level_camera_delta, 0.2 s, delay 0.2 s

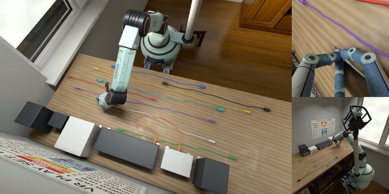R -325 854 360, -59 78 23, 73 63 -28, 1, tips 0 -6 142, 9 2 144, -9 3 144. Base. Camera 1649, -5 91 41, 100 6 0

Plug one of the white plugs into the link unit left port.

R500497500500500500523t500519487i470486474m530486475
